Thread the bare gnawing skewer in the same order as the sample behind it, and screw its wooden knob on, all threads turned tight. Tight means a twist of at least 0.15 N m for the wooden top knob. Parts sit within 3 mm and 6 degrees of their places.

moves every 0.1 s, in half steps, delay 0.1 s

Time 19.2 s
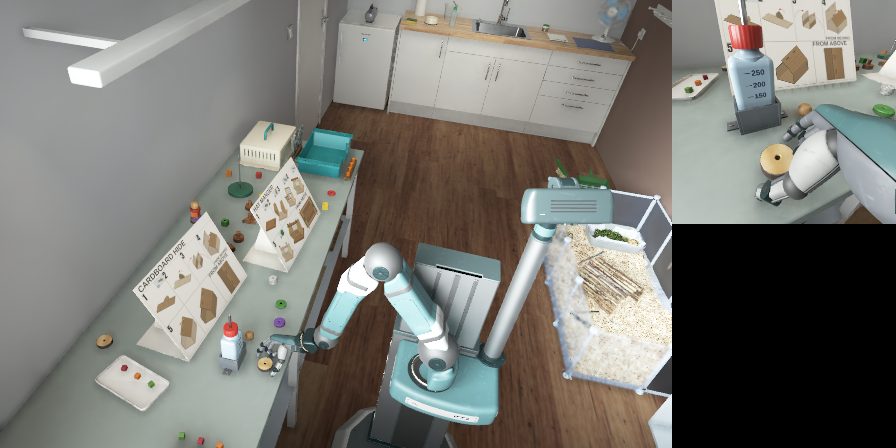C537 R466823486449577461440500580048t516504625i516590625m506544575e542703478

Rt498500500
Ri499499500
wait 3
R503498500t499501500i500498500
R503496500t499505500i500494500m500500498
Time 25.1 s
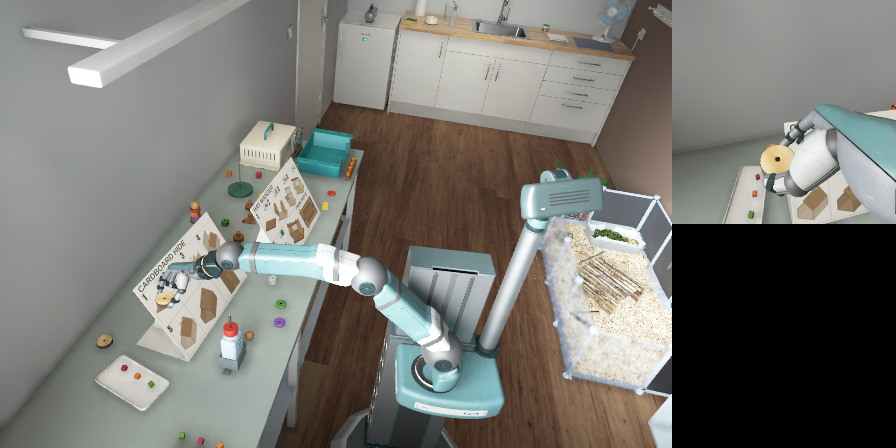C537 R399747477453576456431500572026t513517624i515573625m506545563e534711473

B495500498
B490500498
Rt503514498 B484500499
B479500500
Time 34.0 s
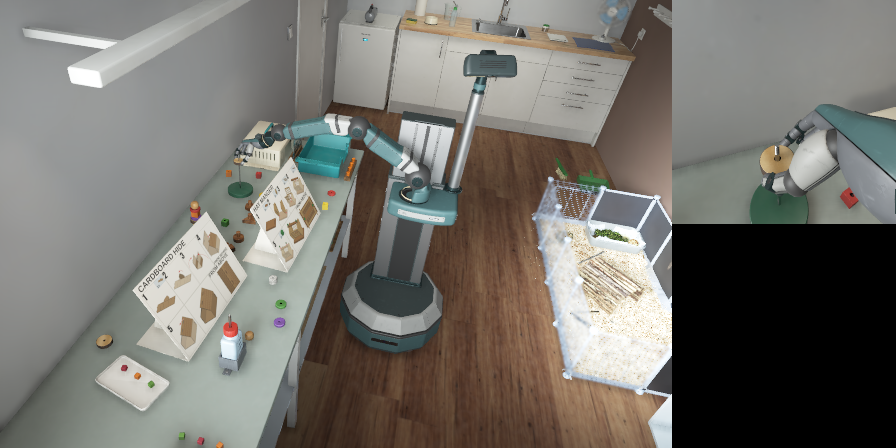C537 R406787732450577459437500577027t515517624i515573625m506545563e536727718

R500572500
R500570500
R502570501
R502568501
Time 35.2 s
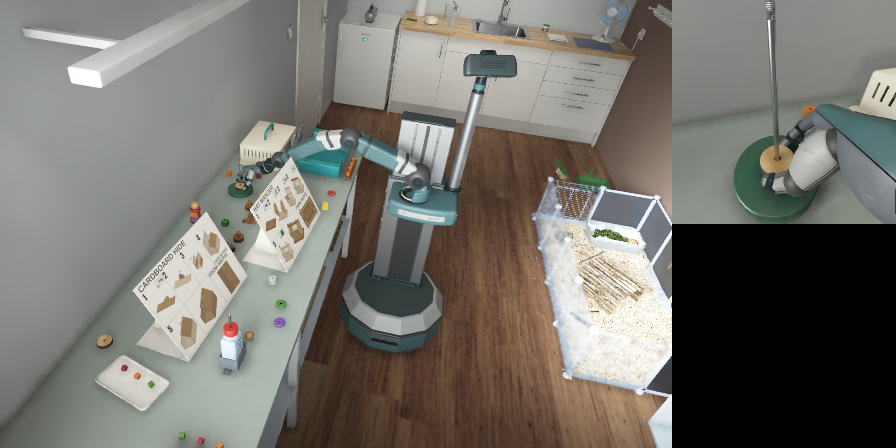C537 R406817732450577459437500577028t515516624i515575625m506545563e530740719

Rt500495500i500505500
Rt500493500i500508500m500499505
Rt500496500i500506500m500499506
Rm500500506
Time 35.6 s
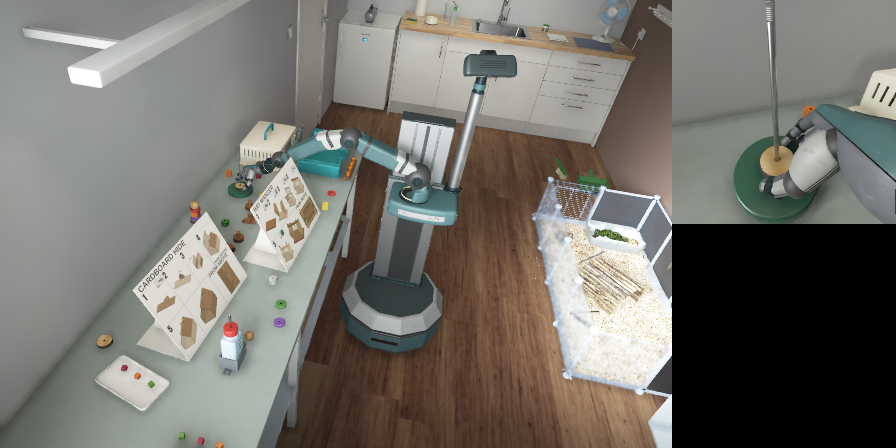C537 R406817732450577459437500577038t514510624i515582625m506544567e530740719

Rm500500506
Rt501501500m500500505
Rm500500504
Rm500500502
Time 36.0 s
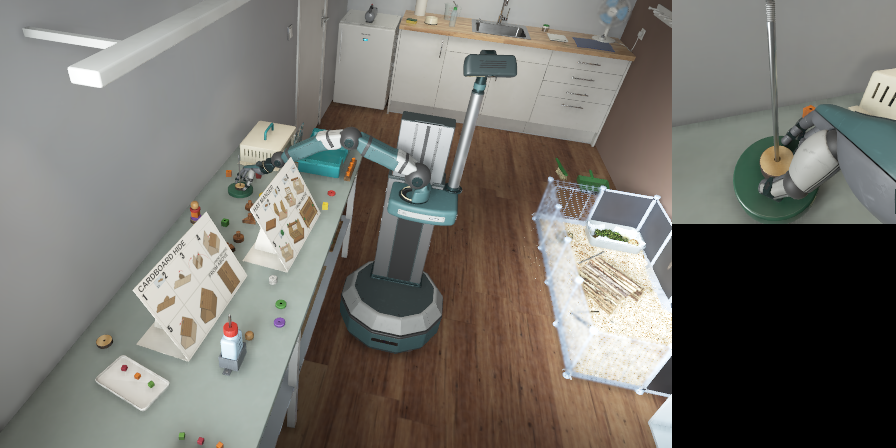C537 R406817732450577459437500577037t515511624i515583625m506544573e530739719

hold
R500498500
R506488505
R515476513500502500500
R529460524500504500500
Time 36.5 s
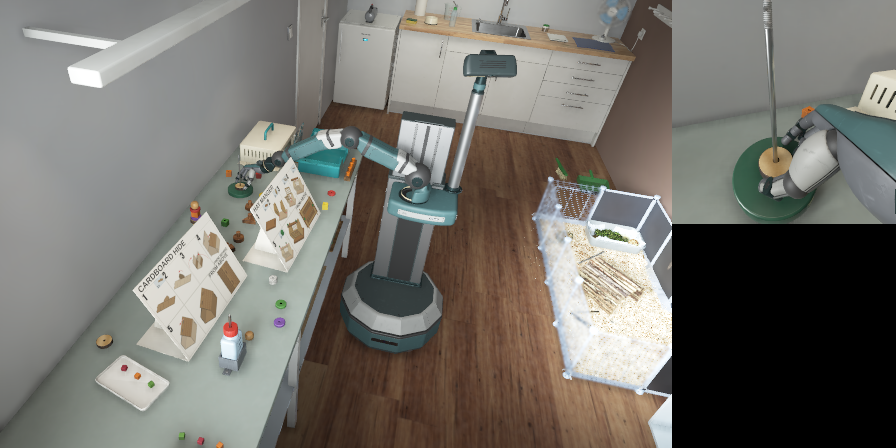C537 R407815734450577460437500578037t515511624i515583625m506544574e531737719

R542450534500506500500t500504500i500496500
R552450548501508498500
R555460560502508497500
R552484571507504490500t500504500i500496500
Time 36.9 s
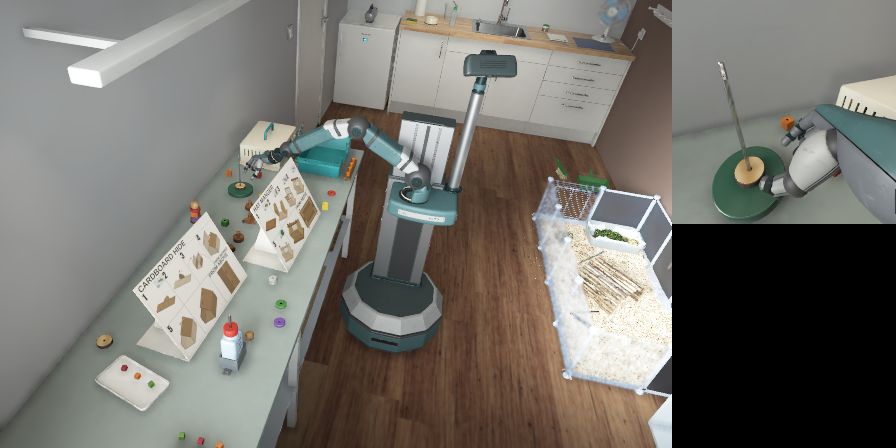C537 R418805744448577463442500581032t515514624i515579625m506544574e539724722

R550502577512500484500t500499500i500499500
R548506577512500484500t499500500
R543506569508502486500t500499500i500501500
R529512549
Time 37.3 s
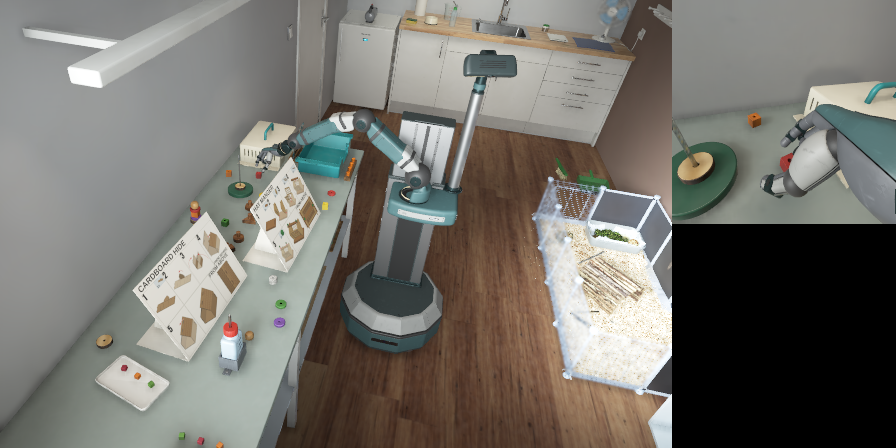C537 R428806760457585470442500582031t515515624i515578625m506544574e543721728

R515520526502502497500
R506516512
hold
hold
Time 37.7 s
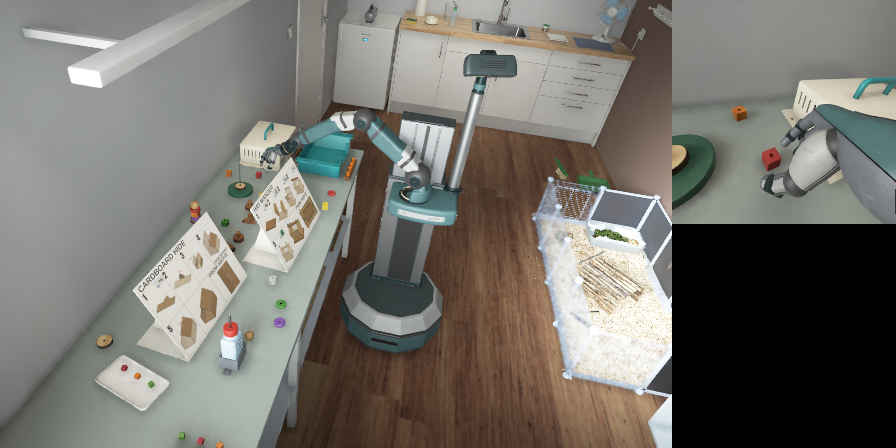C537 R430808763458586471443500582031t515515624i515578625m506544574e543722730

hold
R489506505499502502500
R478514509498504503500
R472528511496506505500
R471536513497506508500
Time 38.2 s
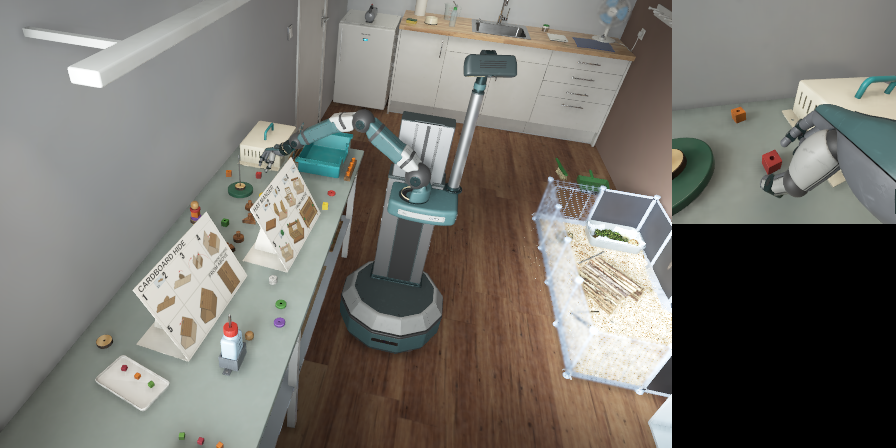C537 R427811765456585470444500583031t515515624i515578625m506544574e540726731

R477540511
R488538506499502502500
R496532502
R500526500
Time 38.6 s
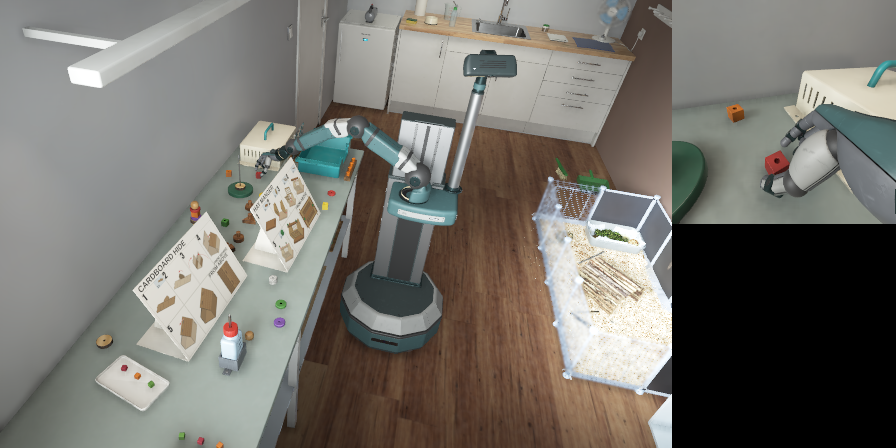C537 R423819767453583470446500584031t515515624i515578625m506544574e537733732

R502514501
hold
R500500500
Rt500506500i500494500
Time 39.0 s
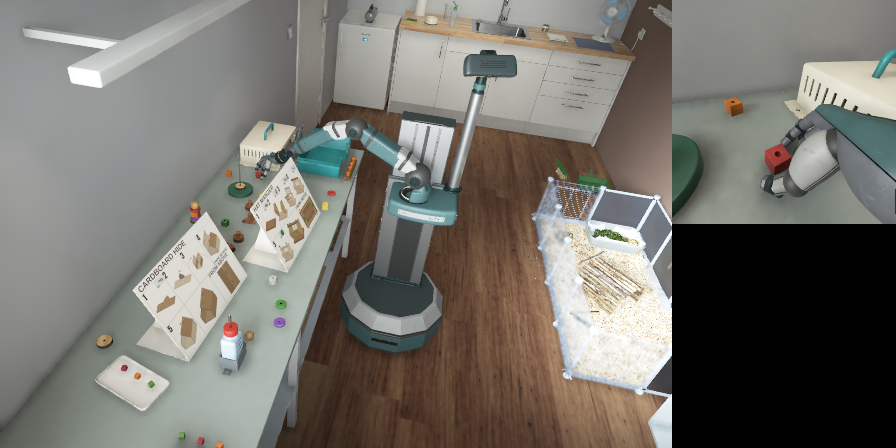C537 R423822767453583470446500584031t515515624i515578625m506544574e536734732

Rt500512500i500488500
Rt500512500i500488500
Rt500511500i501487500
Rt500511500i500494500
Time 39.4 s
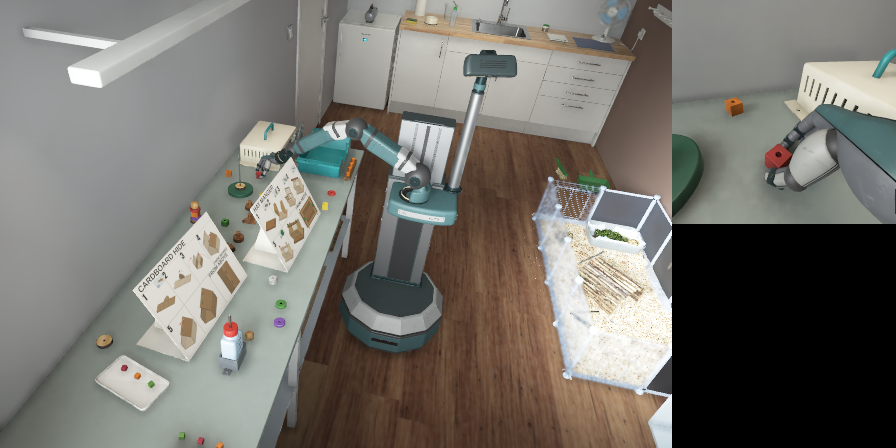C537 R423822767453583470446500584013t515526625i515566626m506544574e536734732

Rt500501499i500497499
Rt501505498i501493498m500500499
Rt501509497i502487496m500500497
Rt501512496i502487496
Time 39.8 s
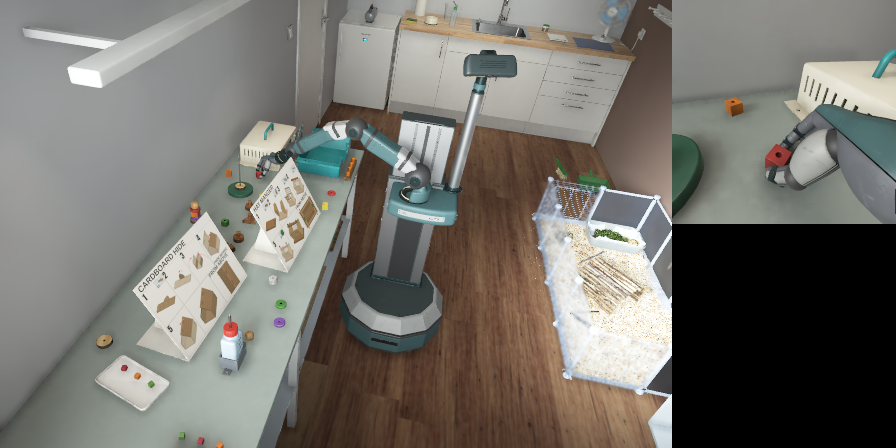C537 R423822767453583470446500584012t515527624i515564626m506544573e536734732

Rt501514496i502486496m500500497
Rm500500497
Rm500500497
Rm500500497
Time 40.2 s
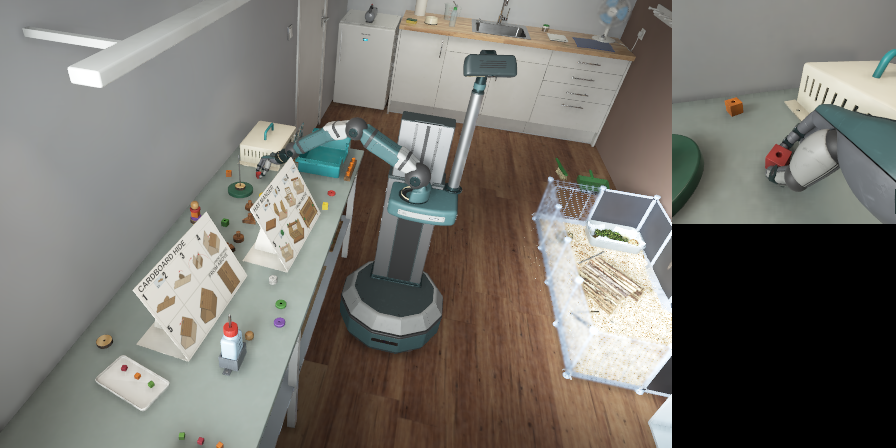C537 R423822767453583470446500584011t515528624i516564625m506544569e536734732

R501498498
R500484500m500500497
R501466498
R497444490500498500500t502513497m500500497
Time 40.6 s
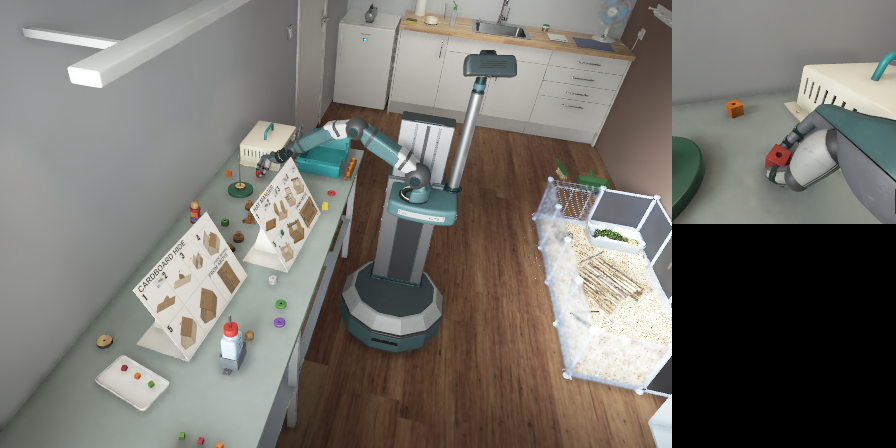C537 R423818766453583470446500584011t515528624i516564626m506544566e537732732

R492428477500496500500
R484418461500494500500
R477412446500492500500m500501499
R475410439500490500500
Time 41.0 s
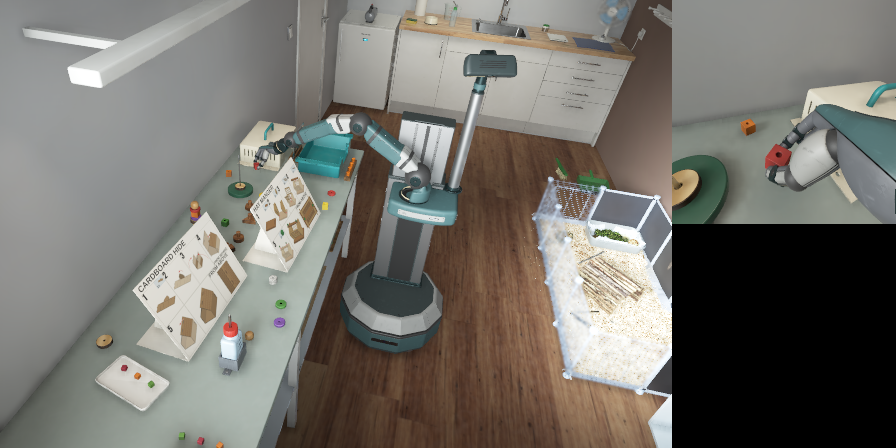C537 R420801758454583468443500582011t515528624i516564625m506544564e540725728

R477410441500490500500
R477410441500490500500
R477410441500492500500
R479412445500492500500
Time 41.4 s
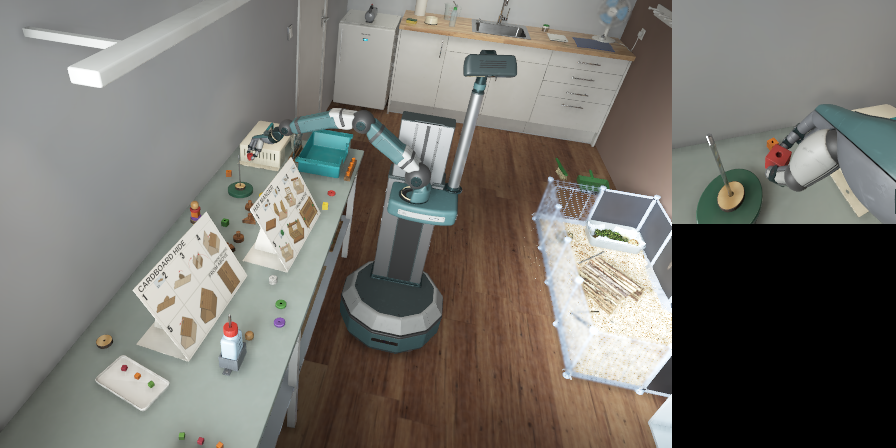C537 R415781746457583465437500578012t515528624i516564625m506545563e542720722

R481420451500492500500
R487446461500494500500
R490474473
R493490485
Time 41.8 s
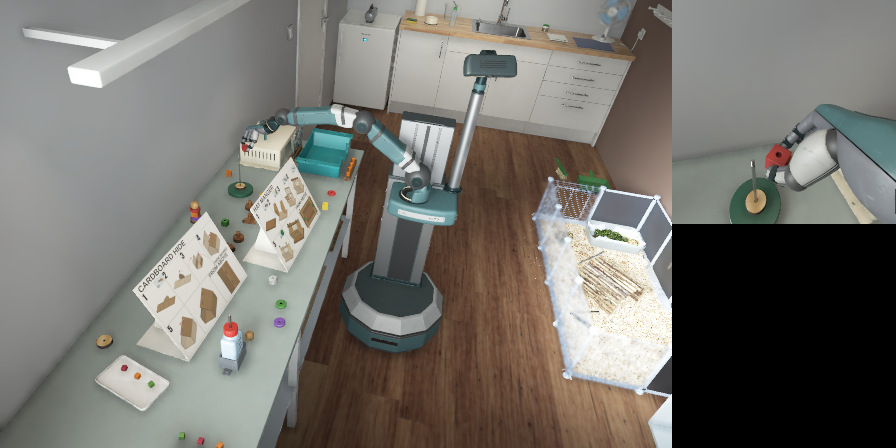C537 R412769738458583463434500575012t515528624i516564625m506545563e541720719

R499498494500500500500
hold
R500500500
R498500499
R490502493500498500500
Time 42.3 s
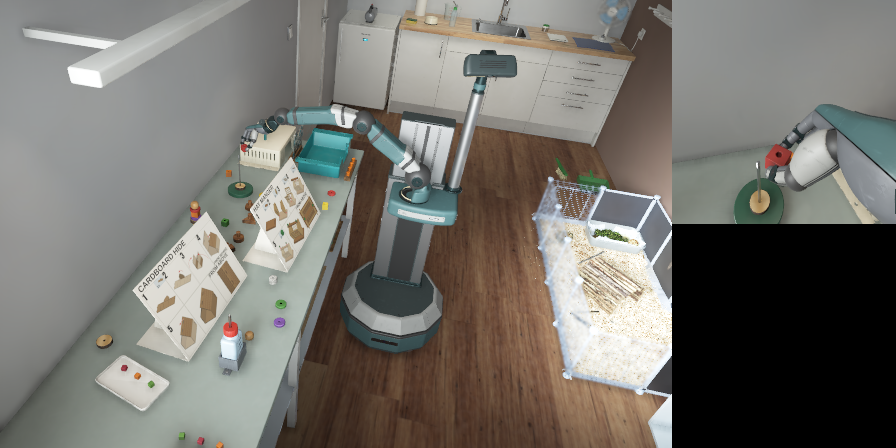C537 R412769737458583463434500575012t515528624i516564625m506545563e541720719

R483502485
R477506483500498500500
R476506482500496500500t503514497
R480508483
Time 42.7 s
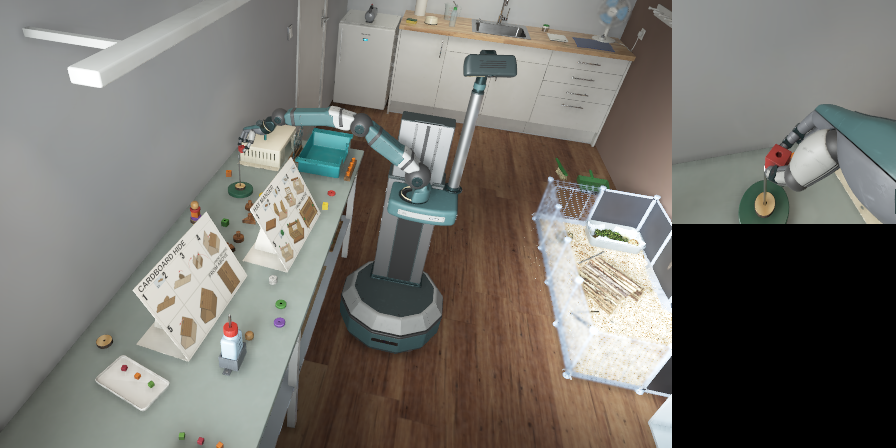C537 R408770734459583462432500574012t515528624i516564625m506545563e537725718

R487510488
R495512494
R498514499
R500514500
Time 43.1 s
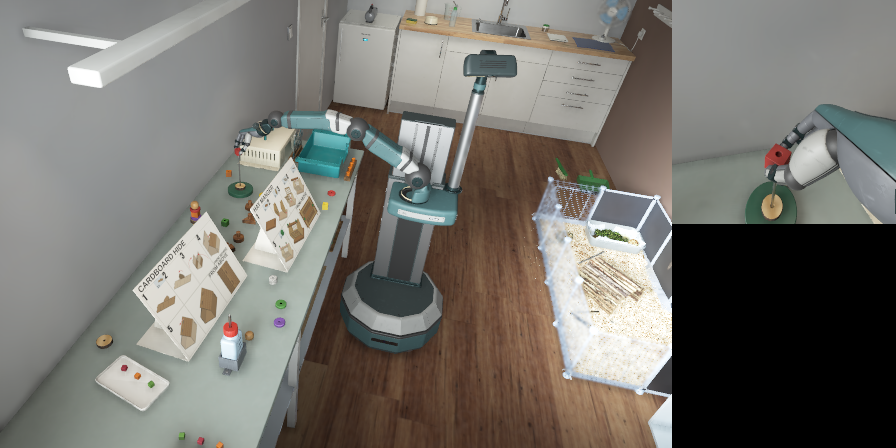C537 R405772732460583462431500573012t516528624i515564626m506545563e536728718

R500514500
R500520500
R500528500
R500538500
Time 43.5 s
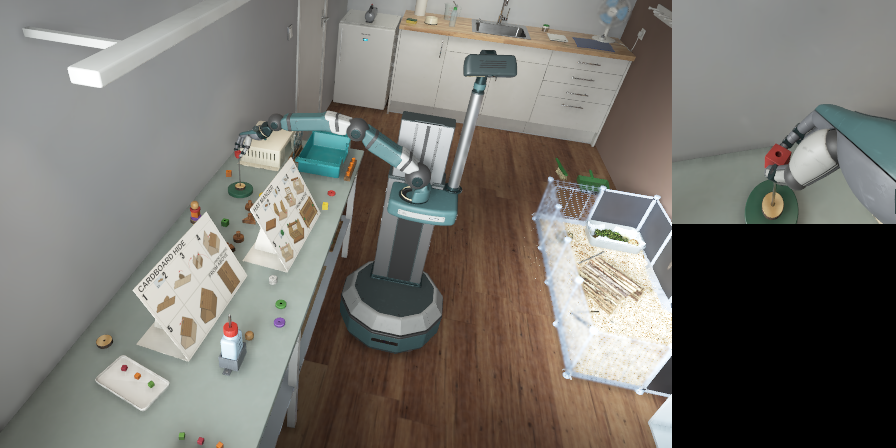C537 R405776732459583462431500573012t516528624i515564626m506545563e535728718

R500548500
R500564500
R500576500
R500580500
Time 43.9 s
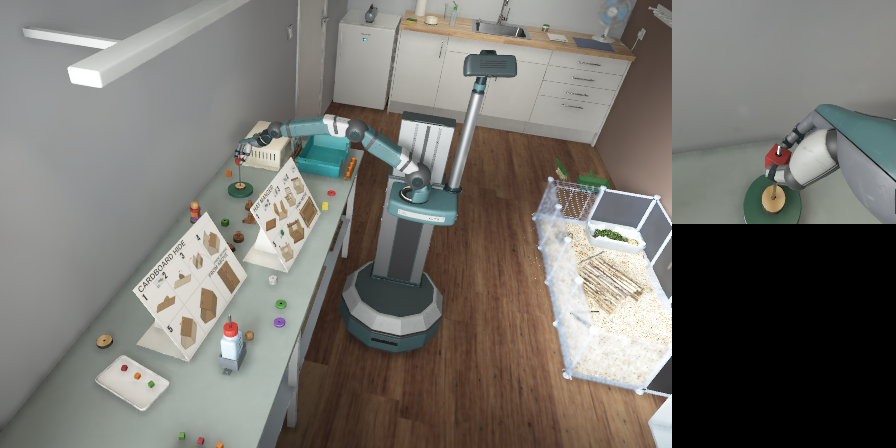C537 R405788732459583462431500573012t516528624i515564626m506545563e534731718

R500578500
R500576500
R500572500
R500556500
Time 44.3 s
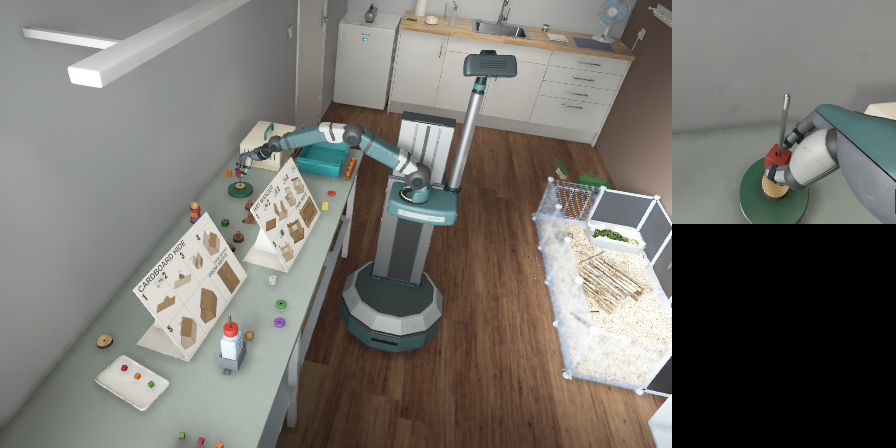C537 R405805732459583462431500573012t516528624i515564626m506545563e531737719

R500538500
R500522500
R500516500t500510498i501489497
Rt500503499i500496499
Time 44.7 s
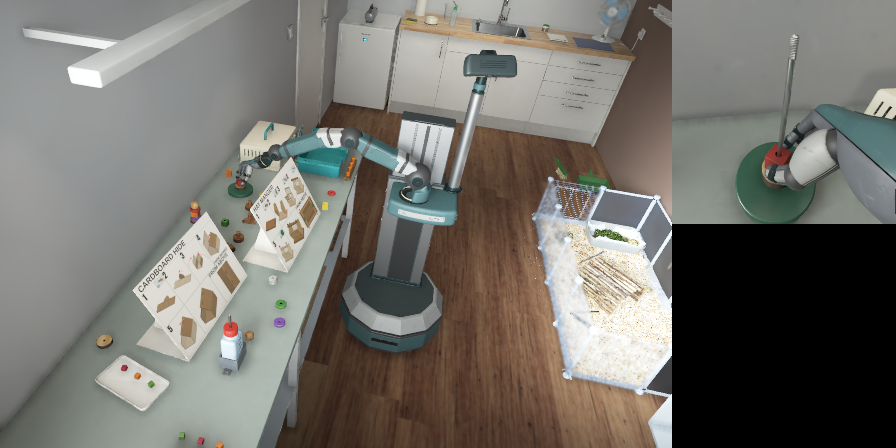C537 R405813732459583462431500573012t516528624i515564626m506545563e530739719

Rt500499500i500501500
Rt500497500i500503500
Rt501496500i501505500
Rt500494500i500507500m500498503
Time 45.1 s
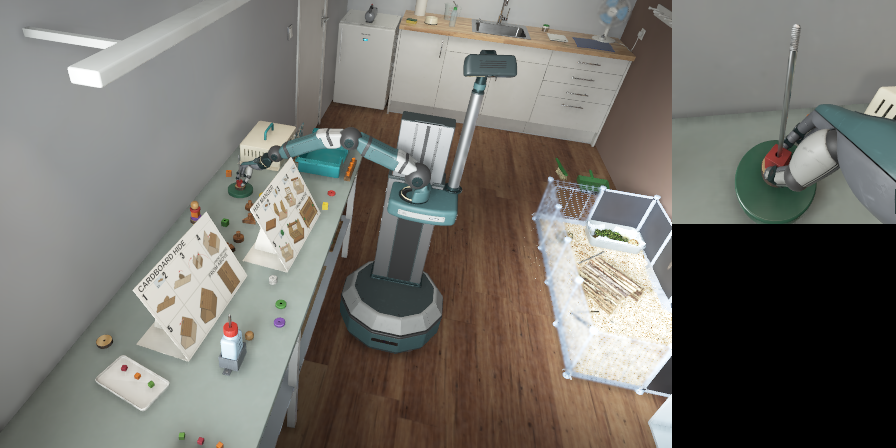C537 R405813732459583462431500573016t516525625i515566626m506545563e530740719

Rt500497500i500505500m500498507
Rt499499500m500499509
hold
Rm500501504
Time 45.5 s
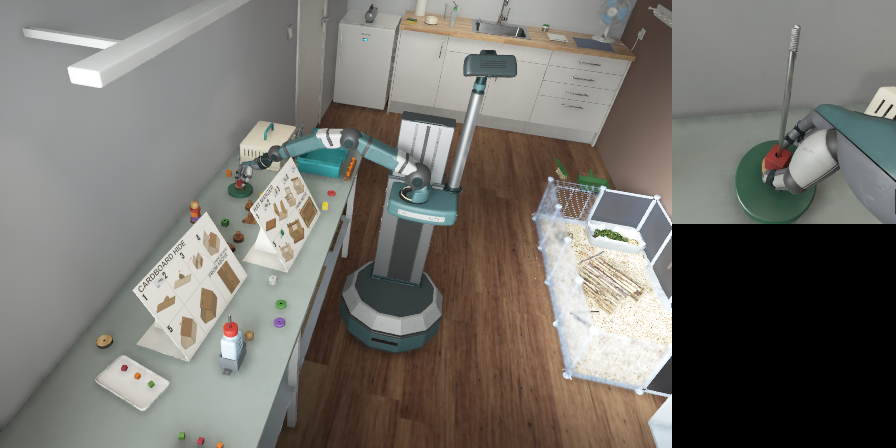C537 R405813732459583462431500573021t516521625i515572626m506543571e530740719

hold
hold
R507486508m500500501
R517472517500502500500
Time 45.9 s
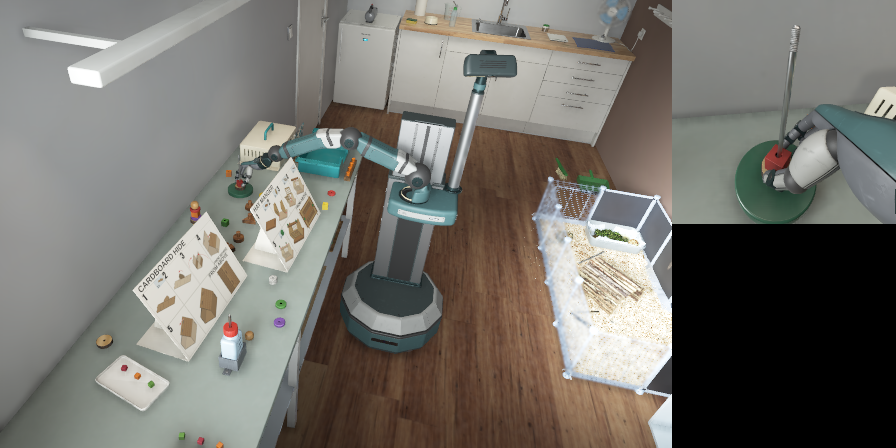C537 R406812733459583462432500573022t515521625i515572626m507544574e530738719

R533452529500506500500
R546438536500506500500t500495500i500505500
R549424511t500490500i500509500
R547416477500498500500t500491500
